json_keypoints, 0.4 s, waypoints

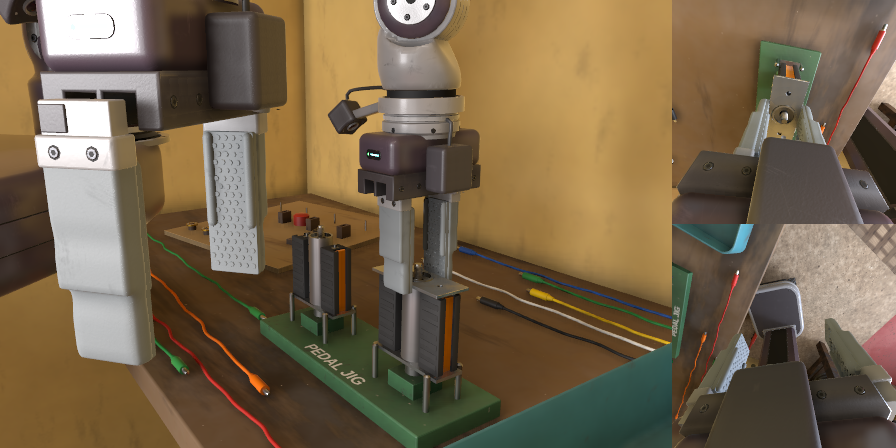R 331 -114 211, 0 0 -100, 0 -100 0, 94. L 397 156 130, 1 0 -100, -65 -76 -1, 35. Base. Camera 470 -338 304, -28 93 -25, 96 29 -1
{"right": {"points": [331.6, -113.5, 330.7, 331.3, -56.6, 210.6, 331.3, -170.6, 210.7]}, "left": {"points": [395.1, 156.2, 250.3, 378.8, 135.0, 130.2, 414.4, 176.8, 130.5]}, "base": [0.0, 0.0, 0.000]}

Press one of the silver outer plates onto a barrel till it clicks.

{"right": {"points": [330.6, -113.6, 331.0, 330.4, -56.7, 211.0, 330.4, -170.7, 211.1]}, "left": {"points": [394.2, 156.2, 239.1, 389.1, 148.3, 119.1, 402.1, 163.6, 119.2]}}
